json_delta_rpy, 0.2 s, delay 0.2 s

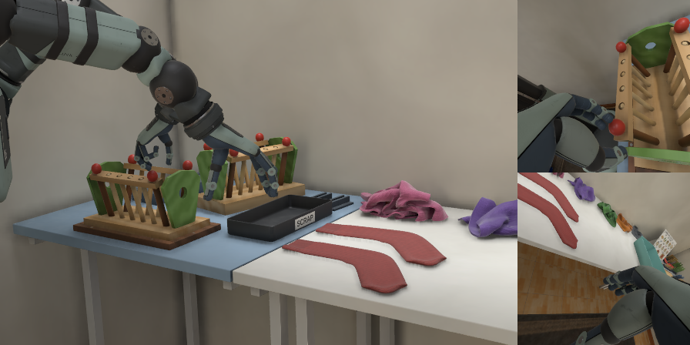R 503 -358 252, -1 0 -100, 100 0 -1, 81, tips 13 -10 103, 18 89 104, 3 90 105, -11 90 102. L 441 227 195, 19 17 -97, 97 -20 16, 34, tips 13 -16 105, 21 -62 105, 5 -63 105, -8 -33 55. Base. Camera 259 -1486 531, 23 95 -21, 97 -25 -4

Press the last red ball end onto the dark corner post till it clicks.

{"left": {"position": {"x": 1.1, "y": 0.2, "z": -5.3}, "rotation": {"roll": 0.2, "pitch": -0.2, "yaw": 0.0}, "grip": 0.41}}
